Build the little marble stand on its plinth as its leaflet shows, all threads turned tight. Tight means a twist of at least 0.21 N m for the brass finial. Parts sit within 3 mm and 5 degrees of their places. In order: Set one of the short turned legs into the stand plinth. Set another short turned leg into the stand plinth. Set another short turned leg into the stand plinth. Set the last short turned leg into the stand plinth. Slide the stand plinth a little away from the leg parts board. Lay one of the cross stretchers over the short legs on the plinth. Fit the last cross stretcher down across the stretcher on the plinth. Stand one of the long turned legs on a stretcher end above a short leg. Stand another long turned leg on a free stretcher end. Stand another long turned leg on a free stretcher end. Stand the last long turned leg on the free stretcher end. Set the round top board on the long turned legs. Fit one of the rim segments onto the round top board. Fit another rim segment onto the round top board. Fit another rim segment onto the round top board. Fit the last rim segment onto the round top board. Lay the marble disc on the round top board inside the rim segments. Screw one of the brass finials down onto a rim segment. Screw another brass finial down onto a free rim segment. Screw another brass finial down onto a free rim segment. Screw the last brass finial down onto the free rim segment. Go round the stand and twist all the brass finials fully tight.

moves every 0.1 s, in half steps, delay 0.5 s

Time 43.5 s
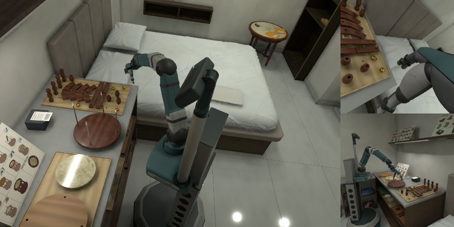C545 R458757589500600500452500588096t515488623i521606624m504606625e514668495

hold
B497500495
B490500483
B481501467
R506498499 B472501451
R504498501 B465502440
R502498500 B461502431
B459503427
B459503429
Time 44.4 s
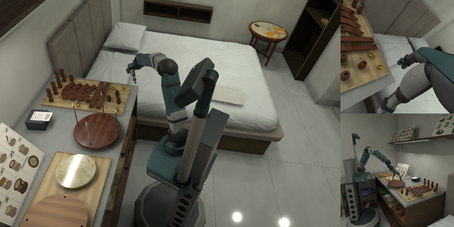C545 R468757591500600500456500590096t515488623i521606624m504606625e519668495

R500500500 B462502435
B468502446
B476501458
R498502500 B485501474
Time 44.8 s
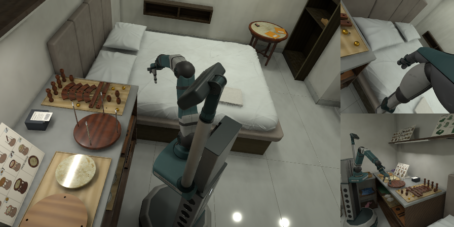C545 R510757596500600500474500596096t515488623i521606624m504606625e542668491

B495500490
R494500501 B504500491
B513500481
R502502502 B521500466
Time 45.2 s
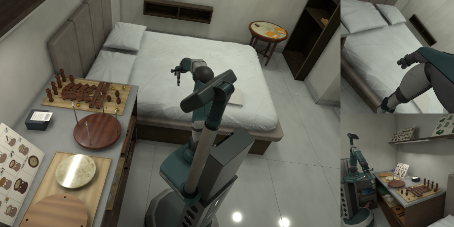C545 R547757593500600500490500600096t515488623i521606624m504606625e561668485

B528499453
R502502502 B534498441
B539498433
B543497428
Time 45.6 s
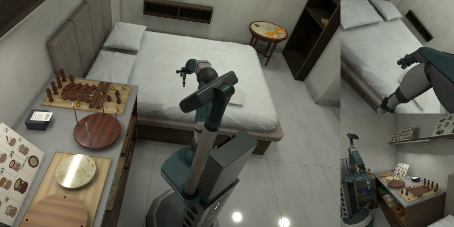C545 R552756594500600500494500600096t515488623i521606624m504606625e563668486

R500500502 B547497423
R502500502 B548497420
B548497420
B547497421
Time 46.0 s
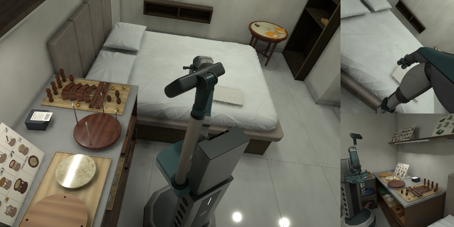C545 R572757607500600500510500600096t515488623i521606624m504606625e565668498

B545497426
B541497431
B536498440
B530498451
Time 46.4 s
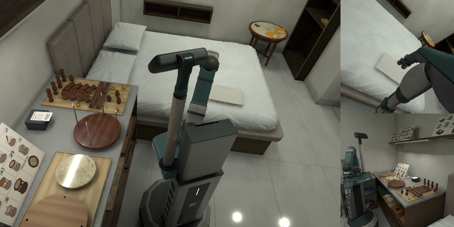C545 R602757620500600500532500595096t515488623i521606624m504606625e571668515

R498498500 B523499463
B515499475
B508499489
R498500498 B505499502
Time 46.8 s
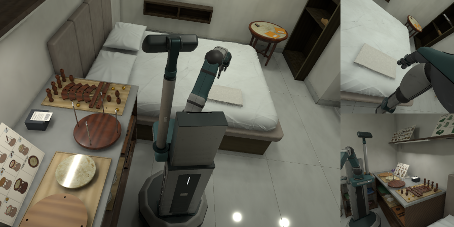C545 R634757626500600500552500586096t515488623i521606624m504606625e579668529

B508500516
B516500530
R498500502 B524500542
R498500502 B531501553
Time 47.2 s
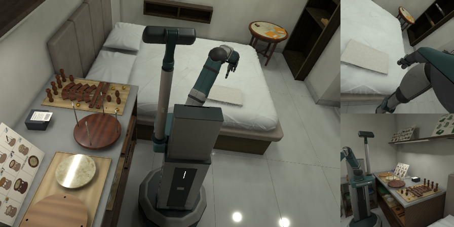C545 R643757626500600500557500582096t515488623i521606624m504606625e583668534

R498500502 B536502564
B541502572
R498502502 B545503576
R498500500 B547503580
